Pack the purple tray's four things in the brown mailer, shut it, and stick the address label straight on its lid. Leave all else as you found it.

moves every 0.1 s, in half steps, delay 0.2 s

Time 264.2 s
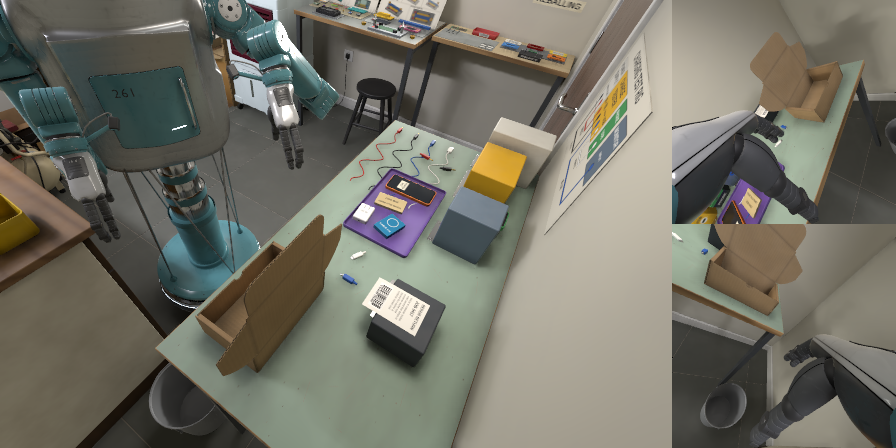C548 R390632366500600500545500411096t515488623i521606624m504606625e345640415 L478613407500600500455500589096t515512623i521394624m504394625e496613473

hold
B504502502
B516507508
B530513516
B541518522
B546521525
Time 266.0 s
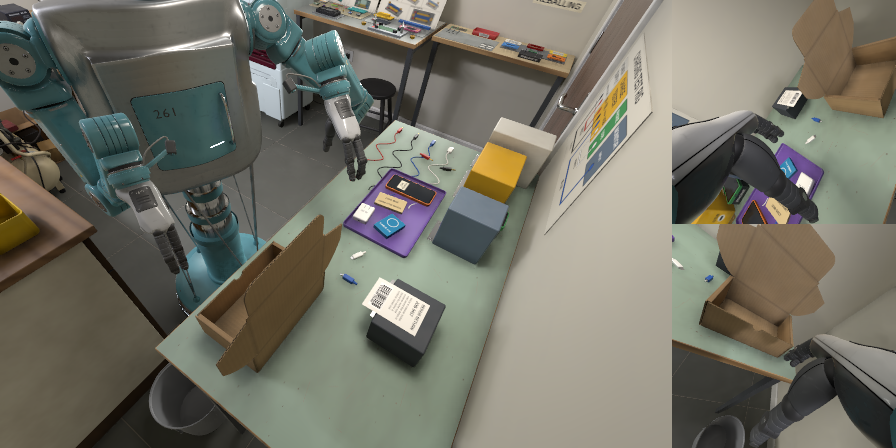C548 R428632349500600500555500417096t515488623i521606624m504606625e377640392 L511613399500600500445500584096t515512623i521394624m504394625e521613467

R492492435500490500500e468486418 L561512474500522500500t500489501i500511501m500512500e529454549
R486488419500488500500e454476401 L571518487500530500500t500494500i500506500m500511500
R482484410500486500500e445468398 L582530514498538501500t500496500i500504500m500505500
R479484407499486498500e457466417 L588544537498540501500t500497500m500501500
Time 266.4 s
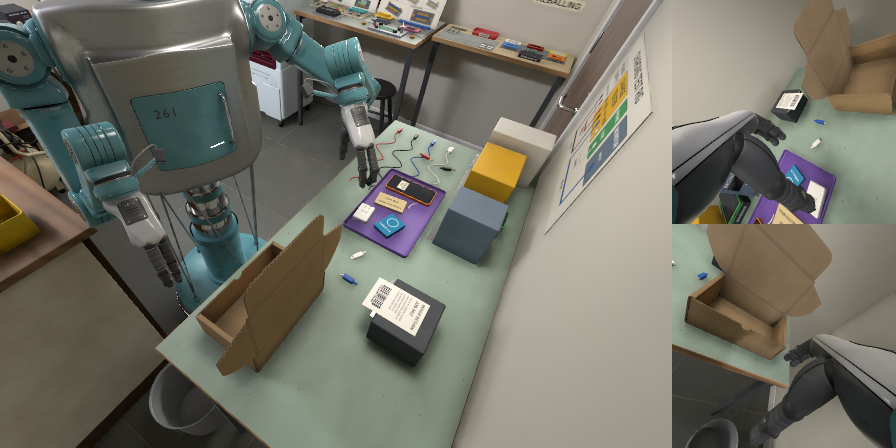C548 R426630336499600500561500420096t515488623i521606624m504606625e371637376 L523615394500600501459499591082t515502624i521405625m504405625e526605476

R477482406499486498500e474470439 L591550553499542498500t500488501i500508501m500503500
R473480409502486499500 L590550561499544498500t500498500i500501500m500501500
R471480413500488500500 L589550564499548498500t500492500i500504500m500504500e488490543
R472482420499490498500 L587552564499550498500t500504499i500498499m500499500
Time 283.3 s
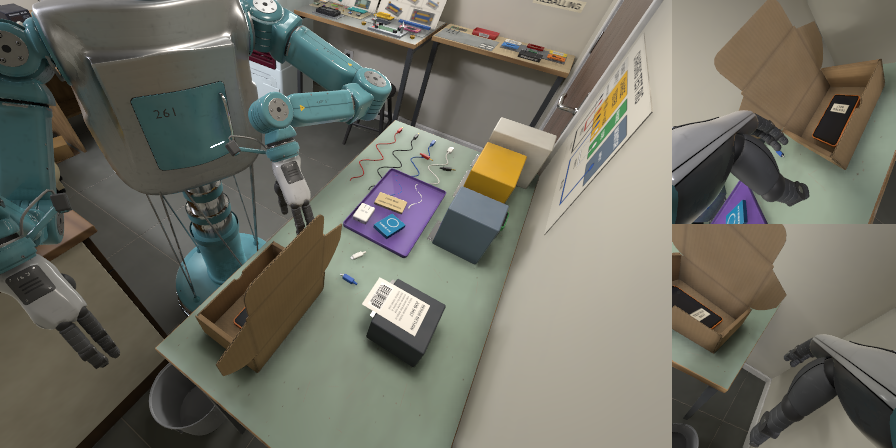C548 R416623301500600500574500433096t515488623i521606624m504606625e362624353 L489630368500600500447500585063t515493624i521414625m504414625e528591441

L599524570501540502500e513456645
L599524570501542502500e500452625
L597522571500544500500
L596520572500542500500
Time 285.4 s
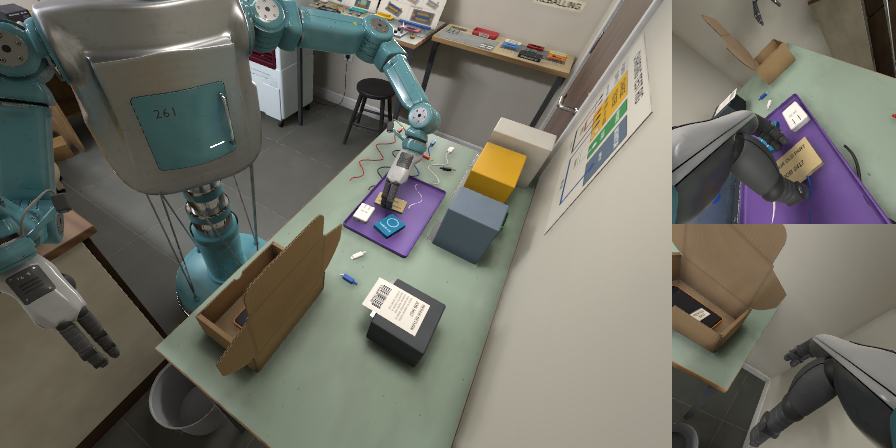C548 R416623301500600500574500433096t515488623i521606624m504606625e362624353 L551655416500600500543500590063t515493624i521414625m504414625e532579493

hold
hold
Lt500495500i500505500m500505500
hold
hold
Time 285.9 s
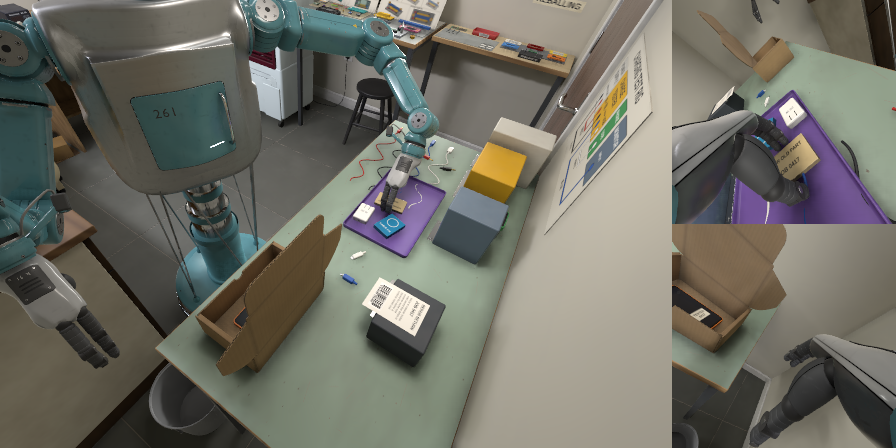C548 R416623301500600500574500433096t515488623i521606624m504606625e362624353 L551657416500600500543500590063t515493624i521414625m504414625e532580492

Lt500495500i500505500m500505500
Li500505500m500504500
Lt500495500m500505500
Li500505500m500504500
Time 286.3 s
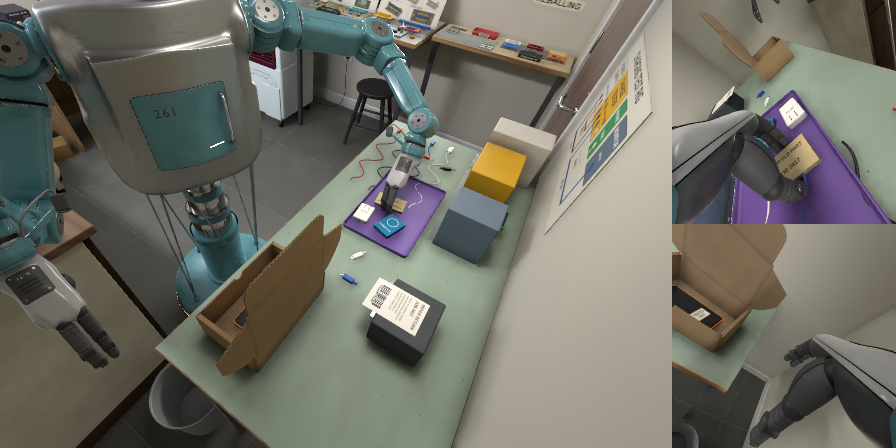C548 R416623301500600500574500433096t515488623i521606624m504606625e362624353 L551657416500600500543500590055t515489624i521418625m504420625e532580492

Lt500496500i500505500m500504500
Lt500501500i500505500m500499500
Li500505500
Li500505500
Li500505500
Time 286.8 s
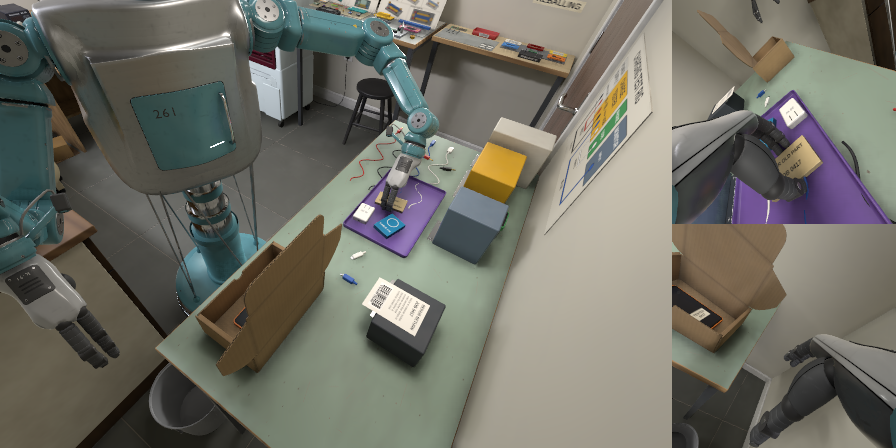C548 R416623301500600500574500433096t515488623i521606624m504606625e362624353 L551657415500600500543500590049t515487624i521421625m504424625e532580492

Li500505500
Li500505500
Lt500499500i500506500
hold
Lt500499500i500503500
Lt501493500i499505499m500502500
Lt501487498i499509498m500504499
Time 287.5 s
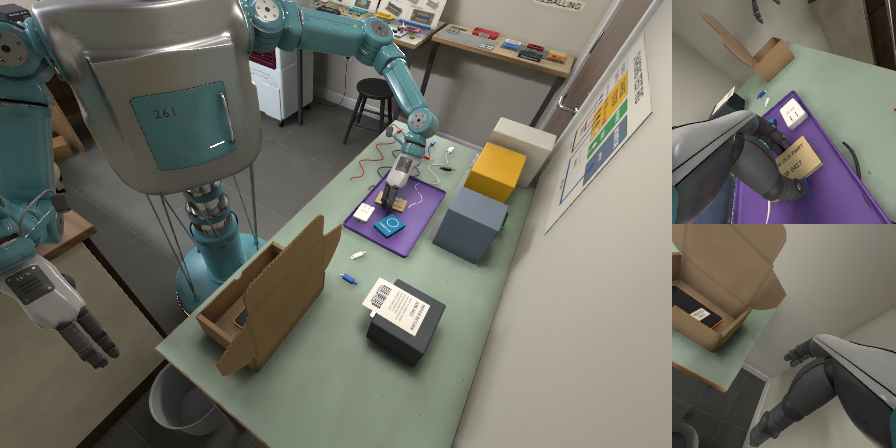C548 R416623301500600500574500433096t515488623i521606624m504606625e362624353 L551657415500600499543501590049t515488624i522425626m504423625e532580492

Lt501482498i499512497m500505499
L501502504t501484498
L500492503t501484498i500514497m500505499
L501478502i500513498
L502460499
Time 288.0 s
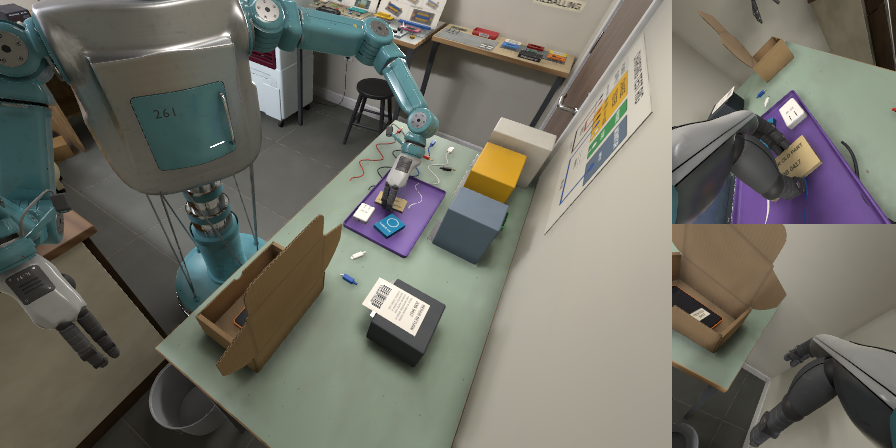C548 R416623301500600500574500433096t515488623i521606624m504606625e362624353 L551657416500600500543500590045t515485624i521426625m504424625e532580492

L500454500
L500456500
L500468500
L500484500
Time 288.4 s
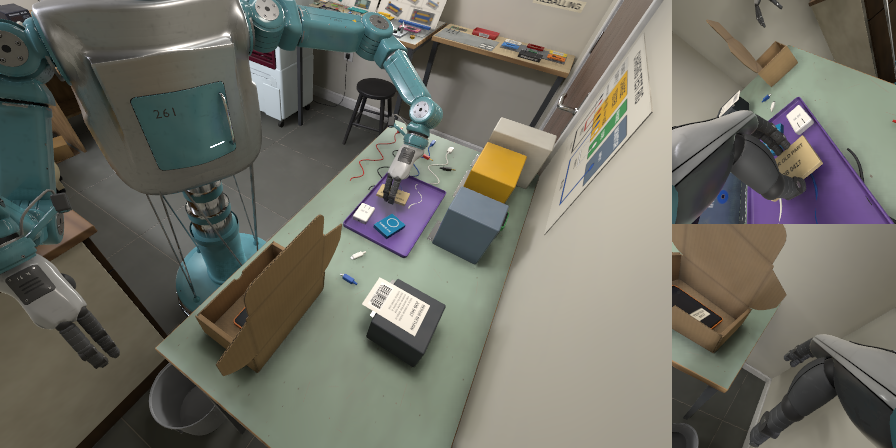C548 R416623301500600500574500433096t515488623i521606624m504606625e362624353 L551649416500600500543500590045t515485624i521426626m504425625e532577494

hold
hold
hold
L482488487
L459474468
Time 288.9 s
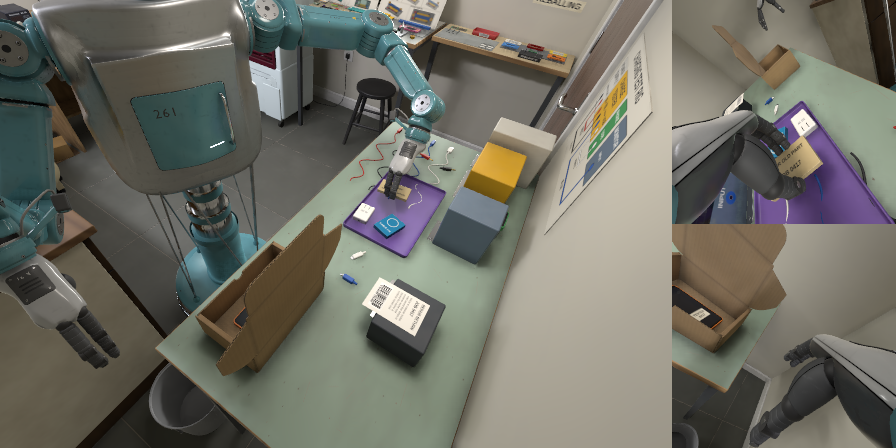C548 R416623301500600500574500433096t515488623i521606624m504606625e362624353 L551645416500600500543500590045t515485624i521426626m504425625e532576495

L435470450
L416474436e508500478
L406476429e511504466
L403474426e512510454
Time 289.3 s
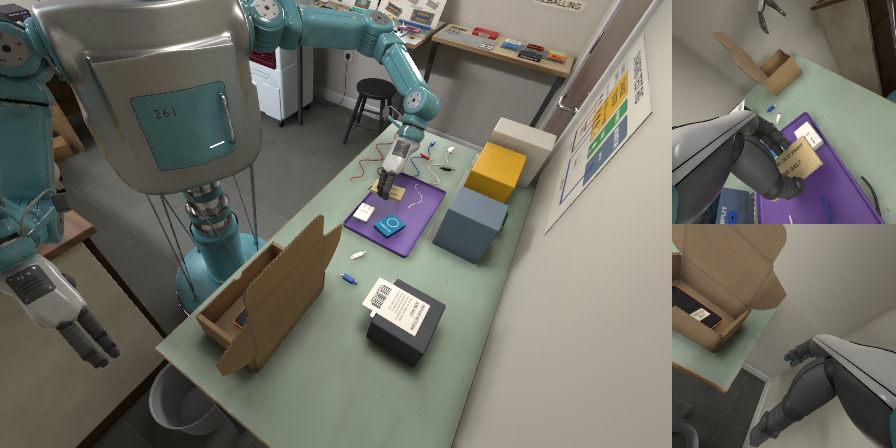C548 R416623301500600500574500433096t515488623i521606624m504606625e362624353 L543641410500600500543499590045t515485624i521426626m504425625e532576494

L403474426e512514444
L405474425498502501500e512516434
L406474424e509516421
L407476421
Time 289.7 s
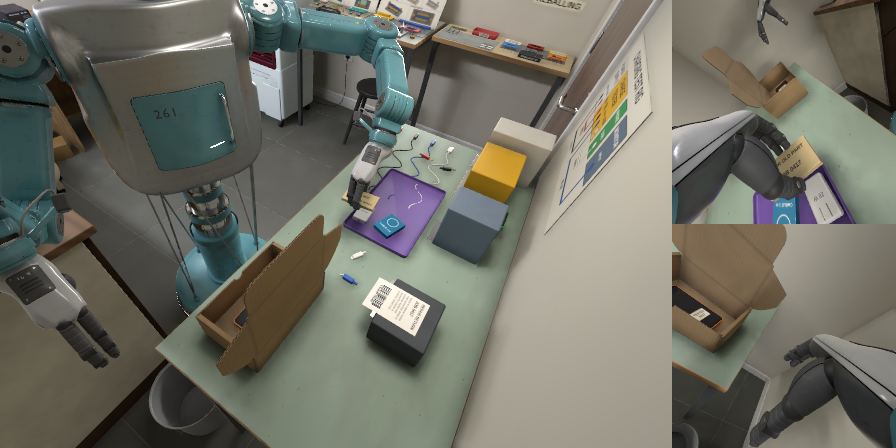C548 R416623301500600500574500433096t515488623i521606624m504606625e362624353 L522636394501600501543499590045t515485624i521426626m504425625e535577485

L408478420
L411482417498502501500
L415486412498504501500
L418490410500504500500e475506385
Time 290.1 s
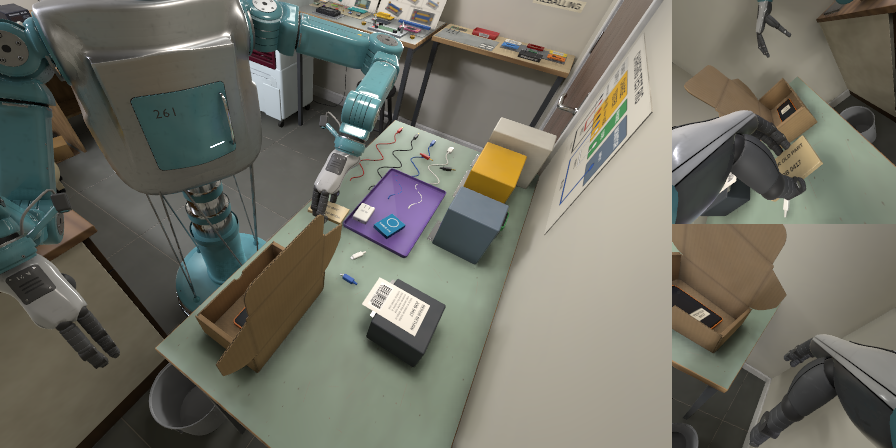C548 R416623301500600500574500433096t515488623i521606624m504606625e362624353 L502631377500600500544500590045t515485624i521426626m504425625e536581466

L421494404500504500500e465502385
L424498402500504500500e453504389
L433504397498506501500e442506395
L442508395497506500500
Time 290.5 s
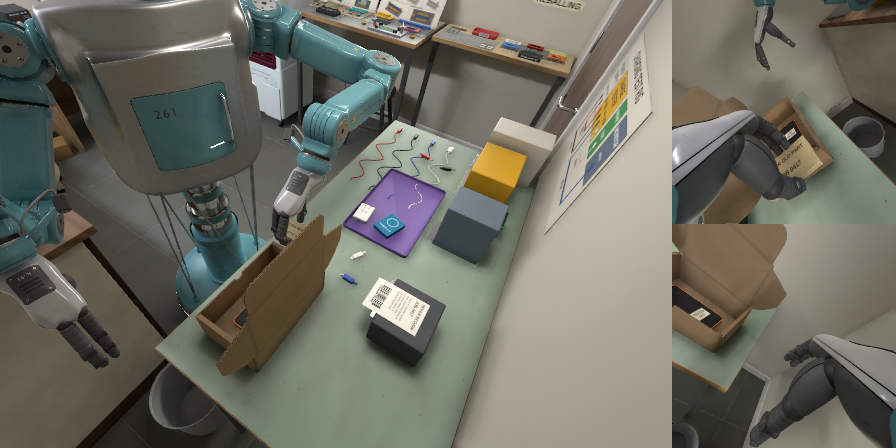C548 R416623301500600500574500433096t515488623i521606624m504606625e362625353 L484628357500600501547499588045t515485624i521426626m504425625e530583441

L456516397497508500500
L469524407497508500500
L485538433497506500500
L496552463499504498500
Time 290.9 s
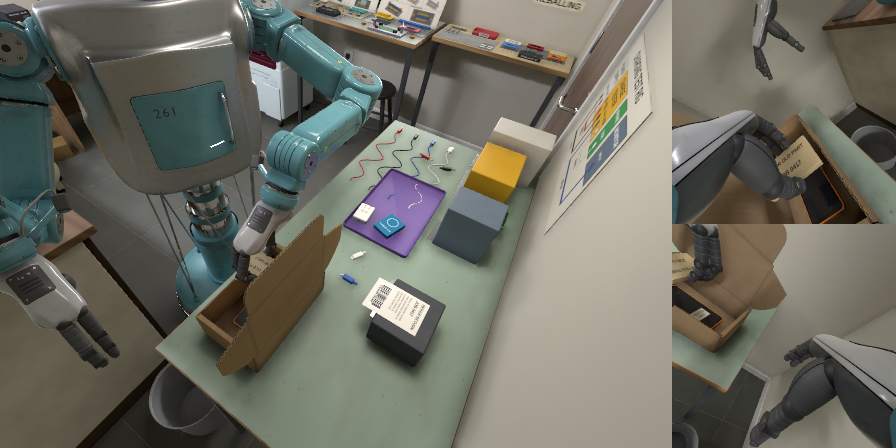C548 R416623301500600500574500433096t515488623i521606624m504606625e362624353 L472630335500600501551499586045t515485624i521426626m504425625e516584419

L500570484
L502580496
L503570500498500501500
L503552500
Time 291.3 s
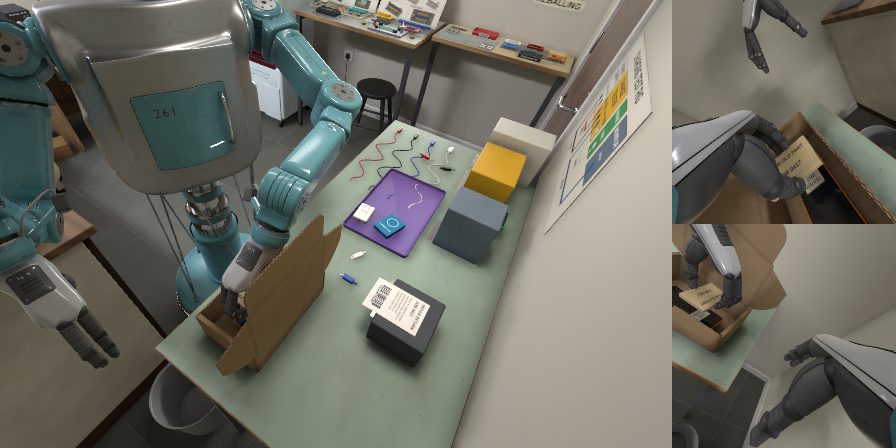C548 R416623301500600500574500433096t515488623i521606624m504606625e362624353 L469641325500600501554499584045t515485624i521426626m504425625e506589412

L500536500
L500528500
L501516502
hold
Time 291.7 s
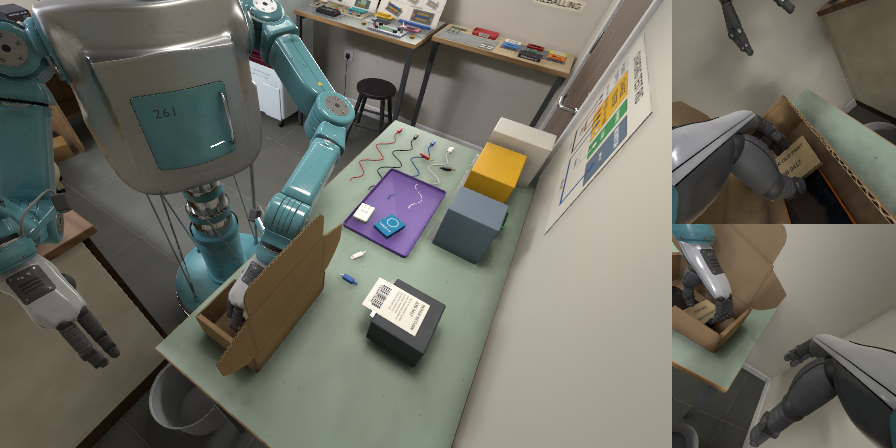C548 R416623301500600500574500433096t515488623i521606624m504606625e362624353 L469653325500600500554500584045t515485624i521426626m504425625e503595412

hold
L500502500t501488498i500509498m500503499
Lt500496500i500503500m500501500
Lt500501500i500499500m500499500
Lt500501500i500498500m500498500
Lt500501500i500497500m500498500
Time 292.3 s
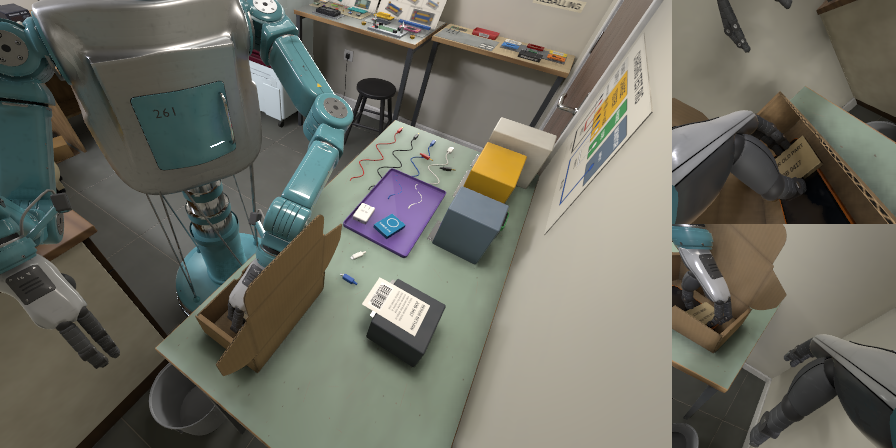C548 R416623301500600500574500433096t515488623i521606624m504606625e362624353 L469654325500600500554500584046t514486624i522426626m504425625e503596412

Lt500502500i500497500m500497500
Lt500504500i500492500m500495500
Lt501504500i500491500m500495500
Li499491500
L501496502t501503500i499493500m500497501
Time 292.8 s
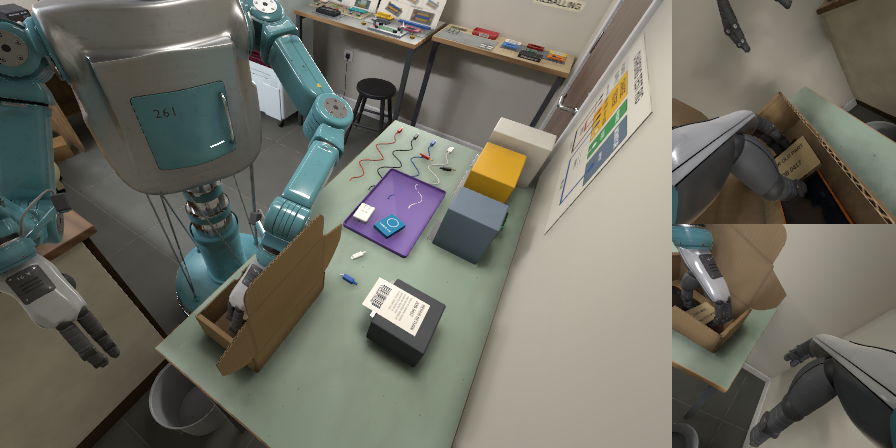C548 R416623301500600500574500433096t515488623i521606624m504606625e362624353 L469654325500600500554500584054t514490624i522421625m504420625e503596412

L502476503t501508500i500491500m500492501e513482500
L507450505t500512500i500490500m500487501e524470501
L515430519t500510500i500491500m500488500
L525422534
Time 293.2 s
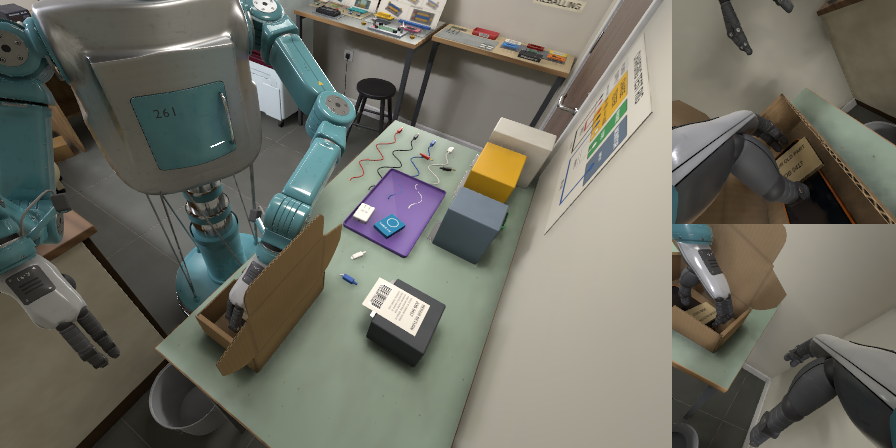C548 R416623301500600500574500433096t515488623i521606624m504606625e362624353 L470651326500600500554500584068t515495625i521411626m504414626e504595413

L524426537t500501500
L517440535500502500500
L509462544
L512480560503504500500
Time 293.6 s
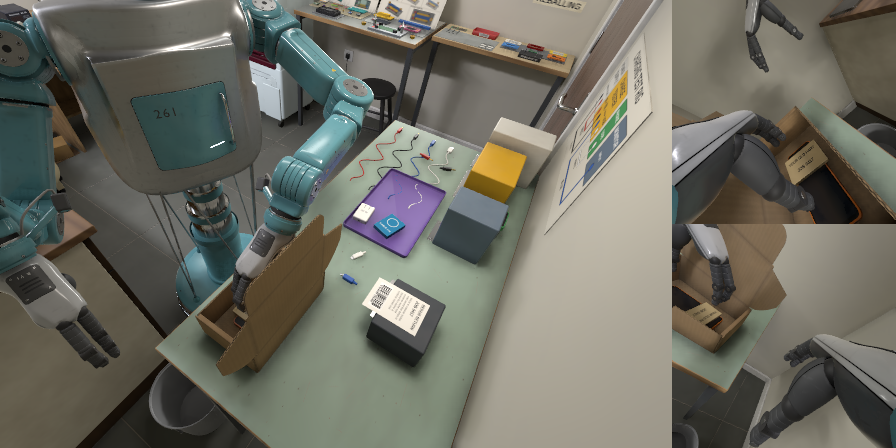C548 R416623301500600500574500433096t515488623i521606624m504606625e362624353 L474635332500600499554500584084t515503624i521404626m504404626e513588418

L531484578503506500500
L553484589500508500500e556488583
L569488590500508500500e555486594
L581492589501508502500
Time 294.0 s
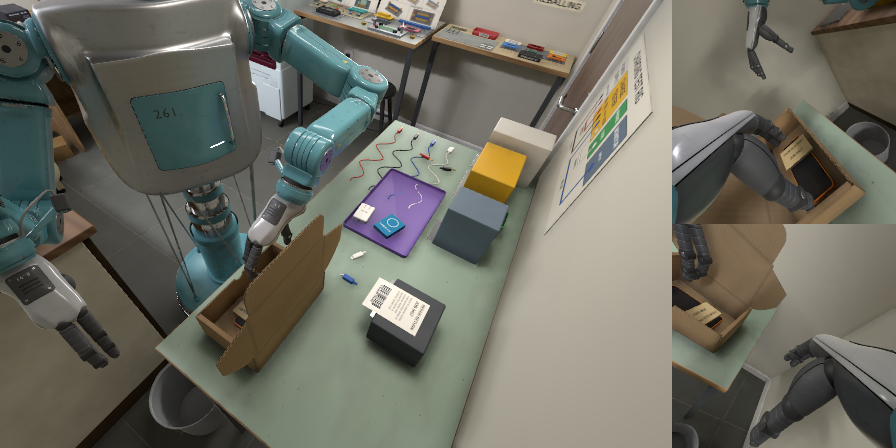C548 R416623301500600500574500433096t515488623i521606624m504606625e362625353 L479630346500600500557500582084t515503624i521403626m504404626e522586428

L586502585501508502500
L589508580503508500500
L592518577503510500500
L593526575501512502500
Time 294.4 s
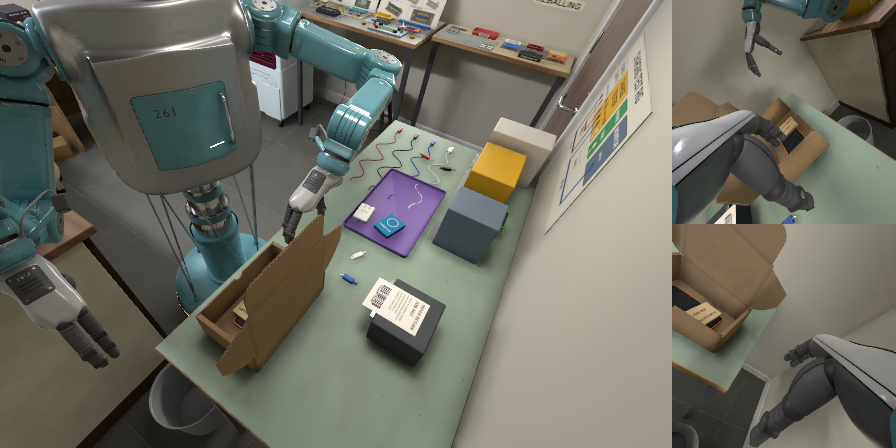C548 R416623301500600500574500433096t515488623i521606624m504606625e362624353 L496629365500600499562500579084t515503624i521403626m504404626e532584449

L595532568500512500500
L599534560502512499500e503496549
L602536551502512499500e501496530
L606536543502512499500
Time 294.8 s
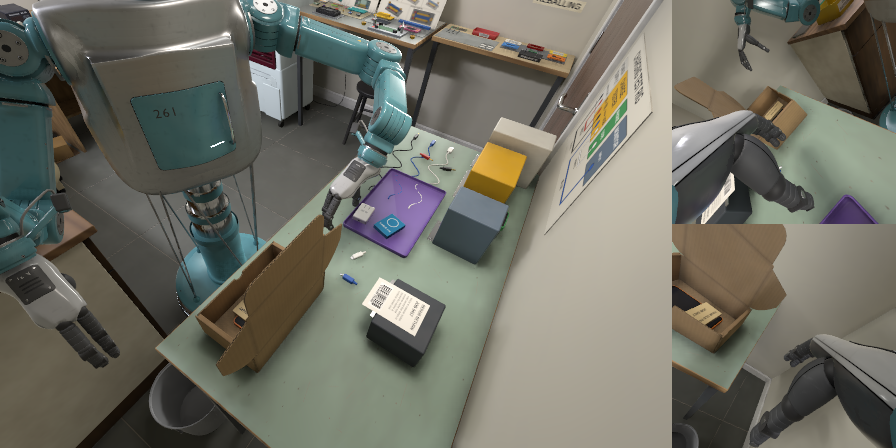C548 R416623301500600500574500433096t515488623i521606624m504606625e362624353 L516635380500600499568501573084t515503624i521403626m504404626e535584466

L605538536502514499500
L599538531500514500500
L575538520500512500500
L550532511500510497500
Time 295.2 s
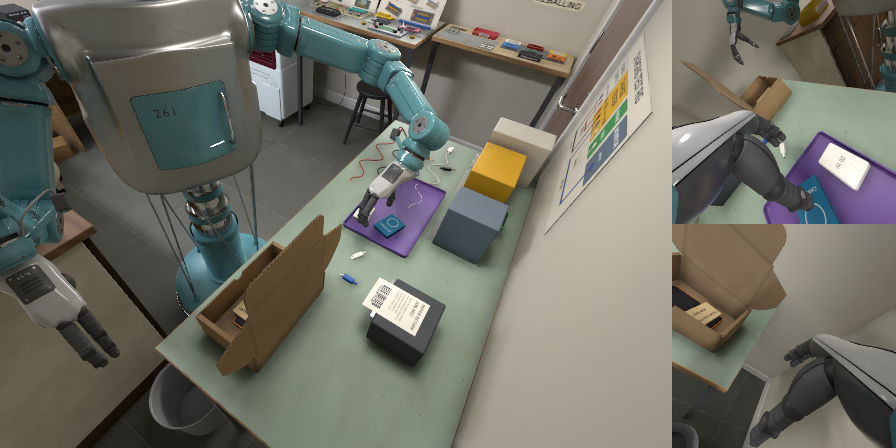C548 R416623301500600500574500433096t515488623i521606624m504606625e362624353 L539643390499600500575500566084t515503624i521403626m504404626e535585469

L524520504
hold
hold
hold
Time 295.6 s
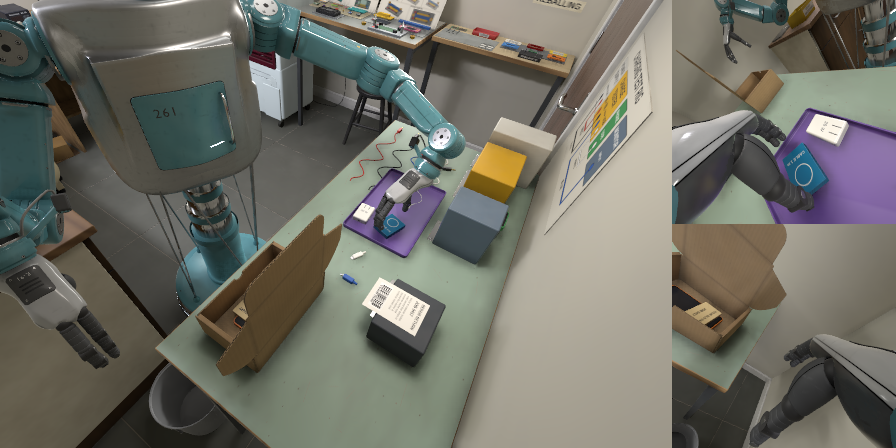C548 R416623301500600500574500433096t515488623i521606624m504606625e362624353 L548648392500600500578500562084t515503624i521403626m504404626e534588464

L509510505
L519522511500502500500
L515528509
L505530503
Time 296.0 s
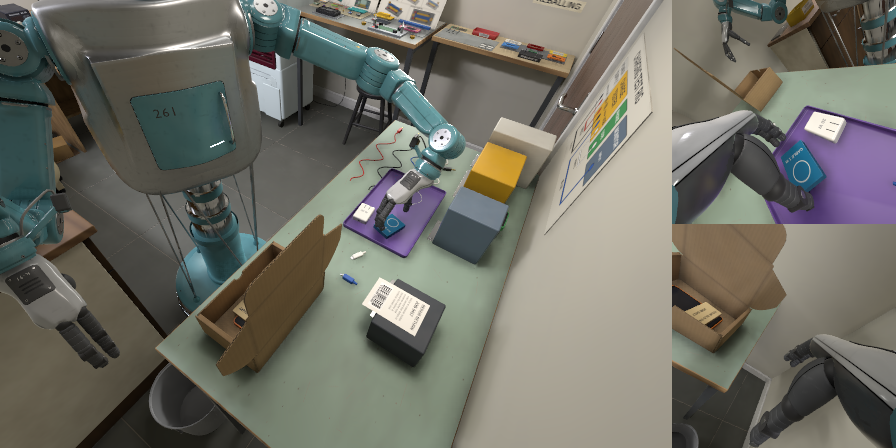C548 R416623301500600500574500433096t515488623i521606624m504606625e362624353 L549650393500600500579500562084t515503624i521403626m504404626e534588464

L500530500
L500526500
L500524503
Li500501500m499498501
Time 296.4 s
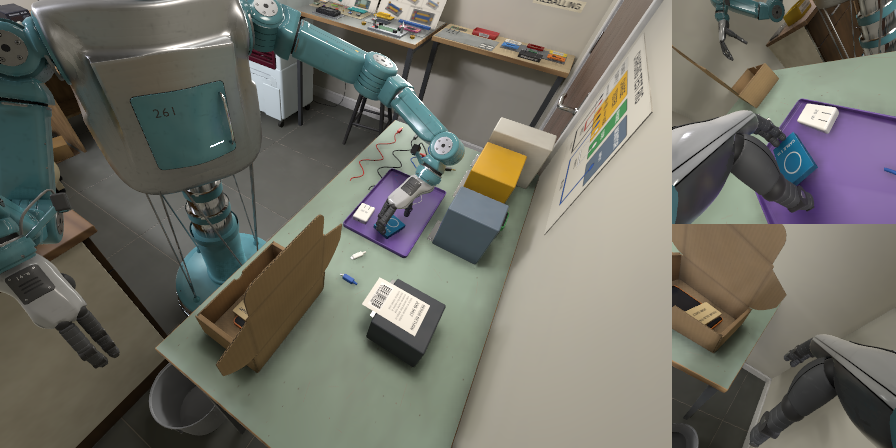C548 R416623301500600500574500433096t515488623i521606624m504606625e362624353 L550654393499600498579501561084t515503624i521403625m505405625e533590462

hold
L500504500503500498500
hold
Lt500498500i500503500m500503500
